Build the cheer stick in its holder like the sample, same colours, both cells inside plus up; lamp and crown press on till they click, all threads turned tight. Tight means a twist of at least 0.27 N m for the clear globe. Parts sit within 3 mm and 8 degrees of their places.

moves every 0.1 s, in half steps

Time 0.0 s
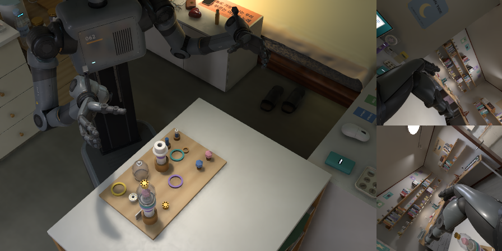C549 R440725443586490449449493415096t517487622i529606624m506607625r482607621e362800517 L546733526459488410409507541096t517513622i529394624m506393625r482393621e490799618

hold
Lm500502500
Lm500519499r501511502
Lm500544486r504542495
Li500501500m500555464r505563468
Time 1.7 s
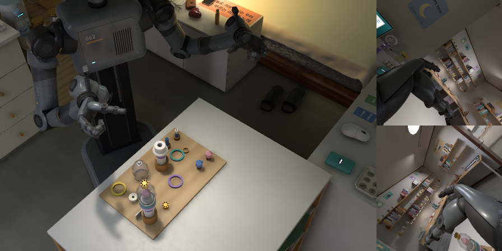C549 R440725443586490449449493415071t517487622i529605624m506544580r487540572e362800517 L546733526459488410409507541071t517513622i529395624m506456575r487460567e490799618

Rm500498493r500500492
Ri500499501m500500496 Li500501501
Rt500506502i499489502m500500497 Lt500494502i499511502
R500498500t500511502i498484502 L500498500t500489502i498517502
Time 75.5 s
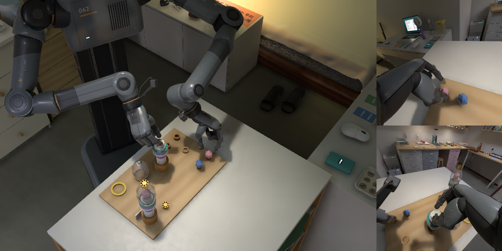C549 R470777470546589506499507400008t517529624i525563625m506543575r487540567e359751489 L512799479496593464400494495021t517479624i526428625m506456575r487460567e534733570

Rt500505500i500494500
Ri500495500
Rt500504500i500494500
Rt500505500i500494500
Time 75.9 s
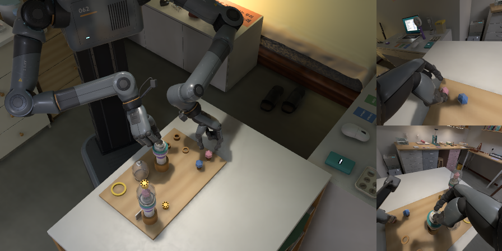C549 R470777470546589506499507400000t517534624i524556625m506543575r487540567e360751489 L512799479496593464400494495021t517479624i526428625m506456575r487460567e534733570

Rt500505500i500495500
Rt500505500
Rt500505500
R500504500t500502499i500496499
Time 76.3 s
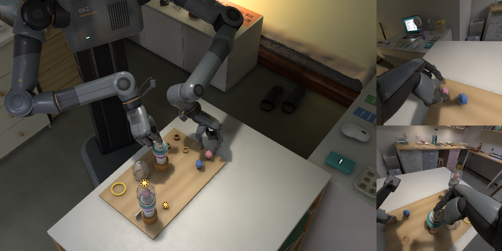C549 R470777470546589506499507400000t517539624i524552625m506543575r487540567e360751489 L512799479496593464400494495021t517479624i526428625m506456575r487460567e534733570

R500506500t500507498i499491497m500500498r500500498
R499508502t501510496i499488495m500500497r500500497
R499510502t501505498i500495498m500500497r500500497
R500512500t501504499i500497499m500500497r500500497
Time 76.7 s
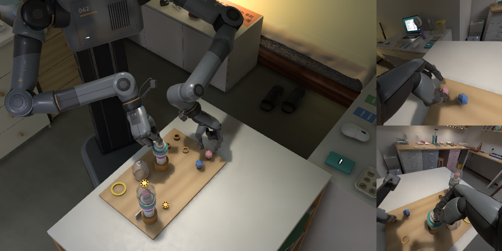C549 R471778470546589505499507400000t517540623i524549625m506544573r487540565e359752489 L512799479496593464400494495021t517479624i526428625m506456575r487460567e534733570

R498516499t501505498i500495498m500500497r500500497
R499520497t501511496i499488495m500500497
R501522498t501514494i499485493m500500497r500500497
R501526498m500500497r500500497
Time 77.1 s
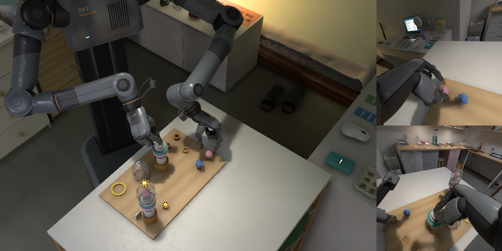C549 R471778470547588505499507400000t517541622i524550625m506544569r487540561e359752490 L512799480496593464400494495021t517479624i526428625m506456575r487460567e534733570

R499530497t501512495m500500497
R499534497t501511495i499487493m500500497r500501498
R497538497i499487494m500500497r500501498
R498538495t500510495m500501498
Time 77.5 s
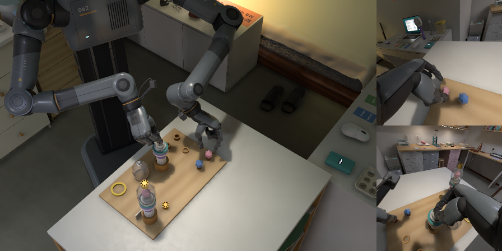C549 R471779471547588505499506400000t518542621i524551624m506544565r487541558e359752490 L512799480496593464400494495021t517479624i526428625m506456575r487460567e534733570

R498538495502502505500i499488494r500501499
Rt499509496m500501499r500501499
Rt499508496r500501499
Ri499489495r500501499
R499530493t498507496
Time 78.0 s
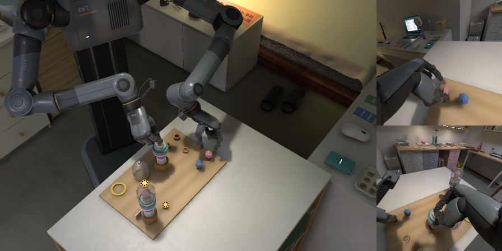C549 R471779471547588505499506400000t518542620i524550624m506545563r487542557e359753490 L512799480496593464400494495021t517479624i526428625m506456575r487460567e534733570

R500524494i499490495
R500520496t499508497i499489495
R498514495t500510497i499489495
R497510497t500511498i499488495
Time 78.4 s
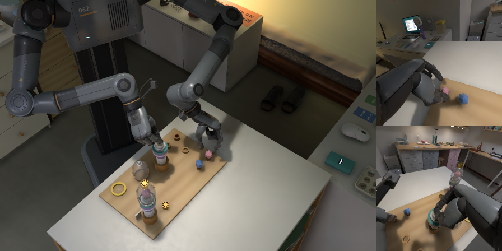C549 R471779470546588506499507400000t517541620i524549623m506545563r486543556e359753490 L512799480496593464400494495021t517479624i526428625m506456575r487460567e534733570

R497508497t501511498
R499506497t501512498i499487495
R499504497e500494496
R499502497t502512496i499486494
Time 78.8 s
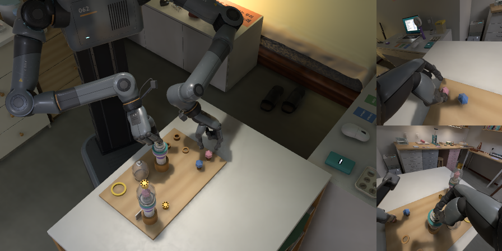C549 R471778470546589506498507400000t516541622i524549624m506545563r486543556e360752490 L512799479496593464400494495021t517479624i526428625m506456575r487460567e534733570

R498500499t502513496
R498494499t501505498i499493497m500501498r500501498
R500490500t501500500i500499500m500500499r500501500
Rm500499502r500499502
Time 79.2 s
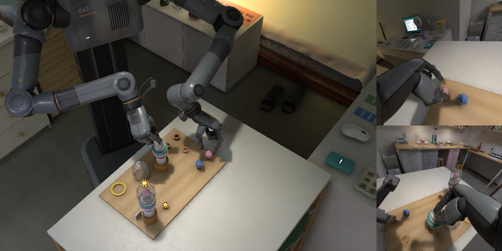C549 R470777470545589506498507400000t515541622i524549624m506545562r486543555e360752489 L512799479496593464400494495021t517479624i526428625m506456575r487460567e534733570

Rm500499504r500498504
Rm500499505r500498504
hold
Rm500500502r500500502 L500504500t500498500i500502500
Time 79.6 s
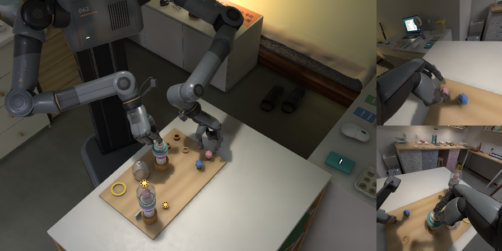C549 R470777470545589505498507400000t516540623i524550625m506544567r487541560e360751489 L512799479496593464400494495021t517479624i526428625m506456575r487460567e534733570

Rm500500501 L500520500t501495499i500504499m500500499r500500499
Rm500500501 L499534502t500499500i500502500m500500499r500500499
L497538501m500500499r500501500e495504491
L500534500m500500501r500500501e497494486
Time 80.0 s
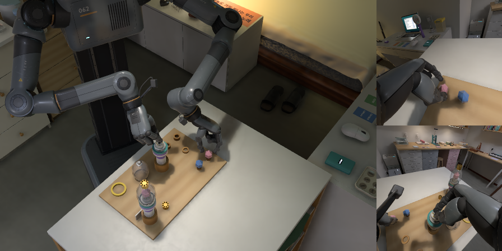C549 R471777470545589505498507400000t516540623i524550625m506544568r487541561e360751489 L512805479496593465400494495018t517477624i526430625m506456574r487460566e533734569

L502524501m500500501e498496488
L499516502t500497500i500502500
R500498500 L500508500t500494500i500504500
L500504500i500504500
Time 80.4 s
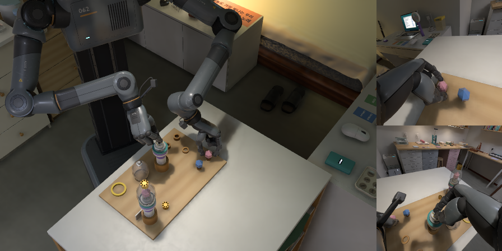C549 R471777470545589506498507400000t516540623i524550625m506544569r487541561e360752489 L512809479496593464400494495015t517475624i525432625m506456575r487460567e532734568

Lt500495500i500505500
Lt500495500i500505500
Lt500499500i500501500
Lt501495498i500504498m500500499r500500498
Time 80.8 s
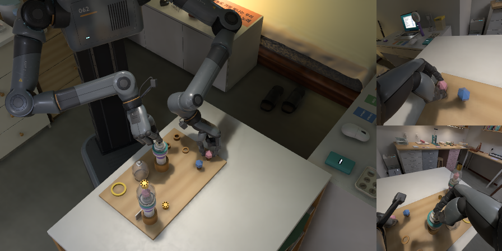C549 R470777470545589505498507400000t516540623i524550625m506544569r487541561e360752489 L512809479496593464400494495010t517472624i525435625m506456575r487460567e532734568

Lt501491497i499508497m500500497r500500497
R497498501 Lt501489497i499510497
R485486500 L500494500m500500497r500500497
R468478498499502502500 L500486500m500500497r500500497
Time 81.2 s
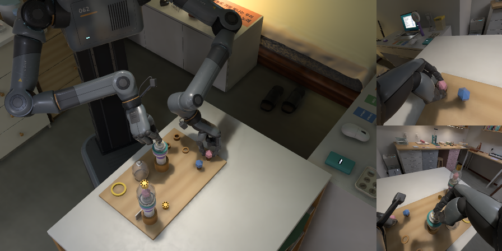C549 R469776470545589505498507400000t516540623i524550625m506544569r487541561e359751489 L512809479496593465400494495008t516471623i525436624m506456572r487460564e532734568

R438496498499506502500 L498466499500502500500m500500497r500500497
R412522499501510503500e419492523 L494444500500506500500m500500497r500500497
R399536498500512504500e408486529 L476420495500514500500
R406536498500510504500 L454410492500520500500m500500497r500500497
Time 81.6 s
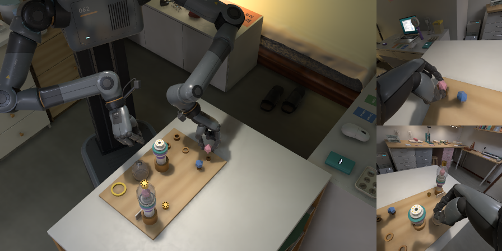C549 R453778469544590503492507401000t516540623i524550625m506544569r487541561e344749493 L510797479494593464400494500008t516470623i525436624m506456569r487460560e535729569

R427530498499508502500 L430416486500524500500
R447522498499506502500 L414426482500526500500
R464514498i500497499 L408434482500528500500t503491498m500500497r500499498
R477510499 L405434483500528500500
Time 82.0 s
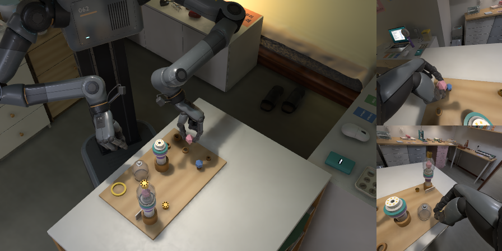C549 R440783469543590500487506401000t516540623i524550625m506544569r487541561e332747499 L493781476488593466402494520008t516471623i525436624m506456566r487459558e534723563

R485506500 L407436484500526500500
R489504500 L414442484502524501500m500499499r500498499
L428462486502518501500e477500460
R498500499 L446484489500512500500
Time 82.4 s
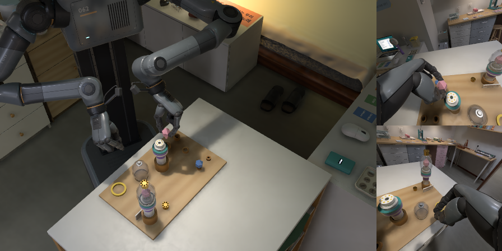C549 R437784469543590500487506401000t516540623i524550625m506544569r487541561e330746500 L474769473482594469407494536009t517471623i525436624m506455564r486457556e530721553

L470504494
L487516499500504500500
L497518501
L500514500
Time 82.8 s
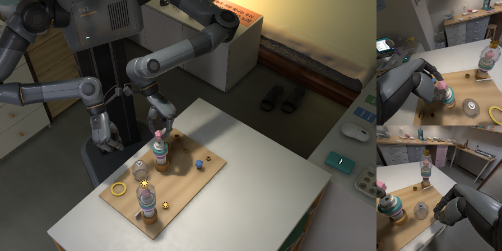C549 R437784468543590500487506401000t516540623i524550625m506544569r487541561e329746500 L470771472482594470408495539009t517471623i525436624m506455564r486457556e528723551

hold
L500502500
hold
hold
L500502500498500499500
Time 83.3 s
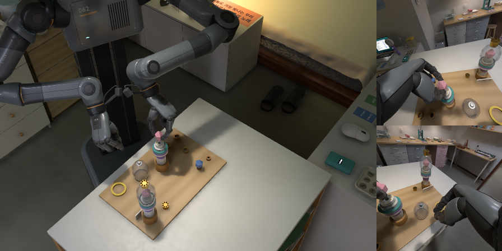C549 R437784468543591500487506401000t516540623i524550625m506544569r487541561e330746500 L470772472482594470408495539009t517471623i525436624m506455564r486457556e528723551

L498504499497500497500e499492493
L496506498498500495500e496486488
L498506499e499484491
L500506500e500490496
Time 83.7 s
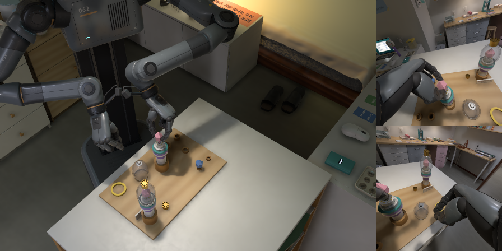C549 R437784468543590500487506401000t516540623i524550625m506544569r487541561e330746500 L470773472484594469408498539009t517471623i525436624m506455564r486457556e527721549

L502506501
L502506501
L499508502
L499510502
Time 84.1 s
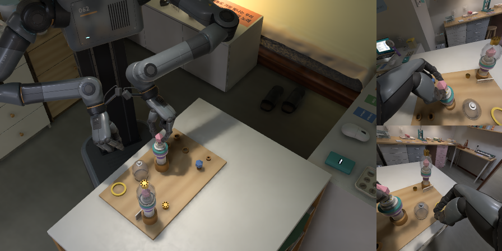C549 R437784468543591500487506401000t516540623i524550625m506544569r487541561e330746500 L470775472484594469408497539009t517471623i525436624m506455564r486457556e527721549

L500510500
L500506500
L500504500
hold
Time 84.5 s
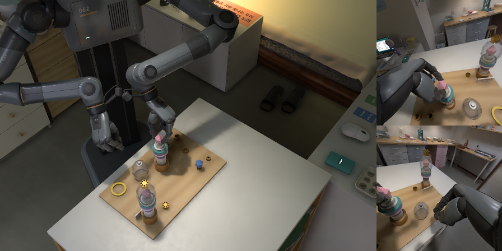C549 R437784468543590500487506401000t516540623i524550625m506544569r487541561e330746500 L470776472484594469408497539009t517471623i525436624m506455564r486457556e527722549

hold
hold
Lt501495499i499505499
Lt501500500i500501500
Lt500501500i500499500
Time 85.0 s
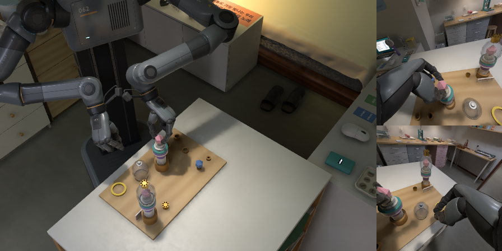C549 R437784468543591500487506401000t516540623i524550625m506544569r487541561e330746500 L470776472484594469408497539010t517472624i525435625m506455564r486457556e527722549

Lt500502500i500499500
Lt500502500i500498500
Lt500503500i500497500
Lt500507500i501493500m500501504r500502504
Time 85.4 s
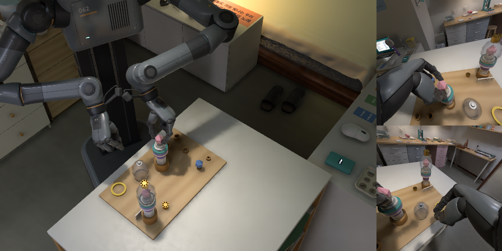C549 R437784468543591500487506401000t516540623i524550625m506544569r487541561e330746500 L470776472484594469408497539015t517475624i525432625m506455564r486457556e527722549

Li500495500m500500506r500503506
Li500496500m500500506r500502507
Lm500500506r500501506
Lm500500505r500500504
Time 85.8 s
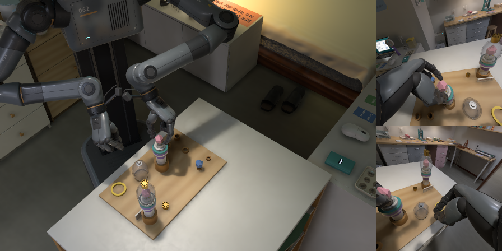C549 R437784468543590500487506401000t516540623i524550625m506544569r487541561e330746500 L470776472484594469408497539022t517480624i526427625m506456571r487460564e527722549

Lm500501504r500500503
L500492500t500505500i500495500
L500480500t500507500i500494500
R506502496498498504500t501499500i500502500m500500501r500500501 L505468504497504503500m500500501
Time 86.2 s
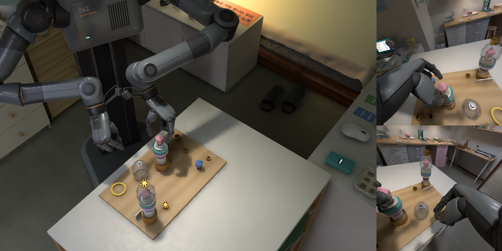C549 R437784468542591500487506401000t516539623i524550625m506544569r487541561e330746500 L470773472484593468408497540029t516485624i526422625m506457574r487460566e527721549

R516504492498490510500t500484502i501518503m500500503r500499503 L515460511492508510500
R529508488496480516500t500468501i503535502m500500505r500499505e533494468 L531482515485516520500
R539510484495472524500t500465500i503537500m500500505r500499505e543488457 L541522521479524530500
R544510481492466529500 L541552521474530537500
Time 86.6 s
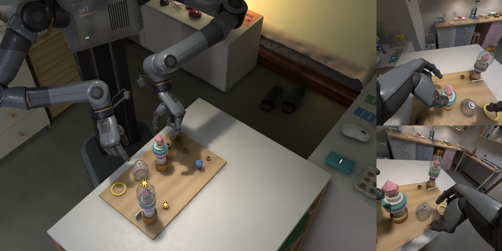C549 R443786465529596503503502400039t516509624i527585627m506544574r487540566e336745494 L475773475464585461416488553032t516487624i526421625m506456575r487460566e536718564

R545510480492462531500 L534562516471532540500
R538512481492464529500t501496500 L524564510471534540500
R534514481494468526500t501500500i500500499 L514566502471532538500
R529514486494474521500 L510568497473532539500
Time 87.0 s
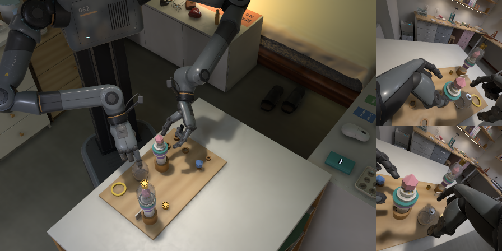C549 R451789462508600502528499404048t517502623i527590625m506544575r487540567e348742486 L479786475433561458435480574032t516487624i526421625m506456575r487460566e541720584

R522512489496480516500 L507568492473530539500
R516510493498486510500 L507562492476524533500
R509510495498492504500 L505550493481518525500
R503512499499496502500 L500536496487514516500
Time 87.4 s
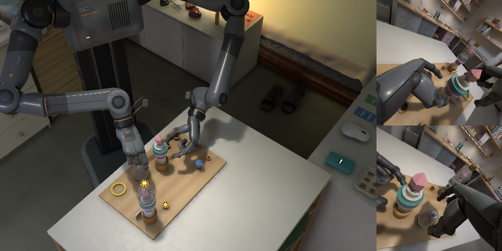C549 R454792460501600500537500407048t517503623i527590625m506544575r487540567e352742484 L479797474415538463453481586032t516487624i526421625m506456575r487460566e539723578

R499510502 L499526497492508510500
R499506502 L500520500496504505500e493508480
L502516501499502502500e495504485
L500508500e498502495
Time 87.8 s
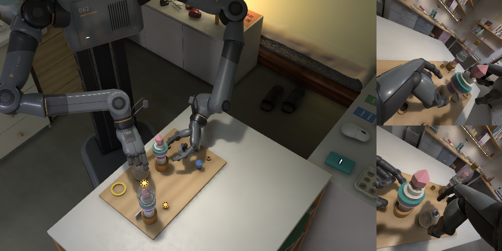C549 R454793460500600500537500407048t517503623i527590625m506544575r487540567e353742484 L479800473413534464457482588032t516487624i526421625m506456575r487460566e538725574

hold
hold
R500500500 L500500500
hold
Rt500499500i500501500m500500501
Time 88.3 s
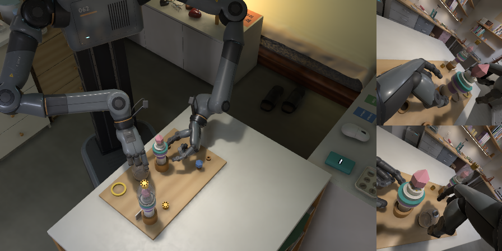C549 R454793460500600500537500407048t517503623i527590625m506544575r487540567e353742484 L479801474413534464457481588032t516487624i526421625m506456575r487460566e538725574

Rt500496501i500505501m500501512
Rt500491500i501511500m500511532
Rt500487499i501511500m500540546
Rt500489498i501510498m500560536
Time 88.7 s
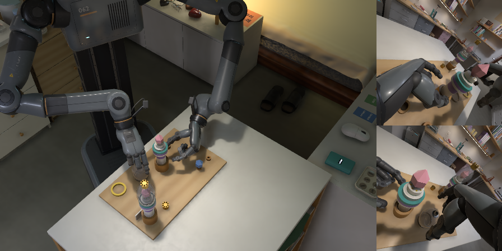C549 R454793460501600500537500407076t516491623i529602625m506566617r487540567e353742484 L479801473413534464457481588032t516487624i526421625m506456575r487460566e538725574

Rm500547517
Rm500529502
hold
hold
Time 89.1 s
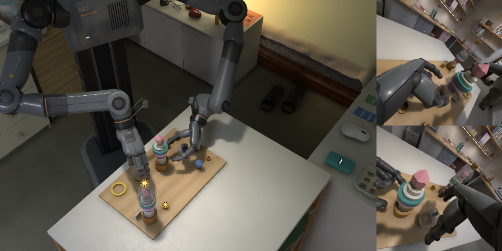C549 R454793460501600500537500407096t516487622i529606624m506606625r487540567e353742484 L479801473413534464457481588032t516487624i526421625m506456575r487460566e538725574

R500512500t500505501i499491501m500492500 L489500495t500498500i500501500
R500526500t500510502i499485501m500488500e502502501 L478500491t501488499i499511499m500500499r500500499
R498532499t500511501i499486500m500488500 L474500489t500497500i500502500m500499500r500500501
R498530499i500496500m500495500 L476498490t500490499i499509499m500500499r500500499
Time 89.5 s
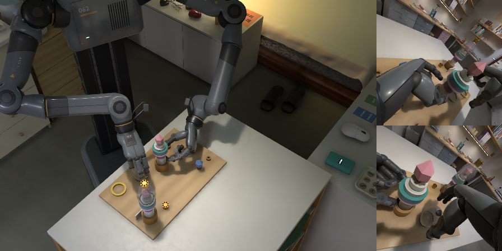C549 R454798460500600500537500407078t517498624i528591624m506594625r487540567e353743484 L475801472413534464457481588023t517480623i526427625m506456575r487460566e537727573

R499530502t500504500i500498500m500495500 L480500492t500503500i500497500m500500501r500500501
R499526502t500505500m500496500 L485500494
R500522500t500511501i499493500m500495500r500500499 L489500495
R500518500t500502500i500499500m500498500r500500501 L491500496
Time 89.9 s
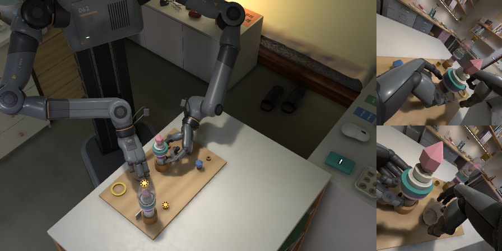C549 R454804460500600500537500407066t517506624i527587625m506590625r487540566e353745486 L472801470413534464457481588025t517482623i526425624m506456575r487460567e536729572

R500512500t501510500i500495500m500495499r500500499 L493500497
R500508500t500498500i500502500m500501500r500500501 L494500498m500500499
Rt500498500i500502500m500501500
R500502500
